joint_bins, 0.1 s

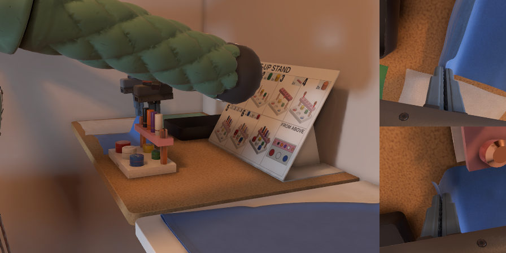R joints 74 -7 -89 88 -110 92 3, 601 365 80, 5 0 -100, -100 -2 -5, 2. L joints 48 84 -61 116 79 -78 -57, 607 561 81, 5 0 -100, -100 -3 -5, 2. Torso joints 682. Base. Camera 202 -849 354, 38 90 -22, 92 -39 0

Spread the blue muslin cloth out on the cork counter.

130 127 125 134 121 129 136 4 125 135 127 136 122 141 133 6 128 128 128 128
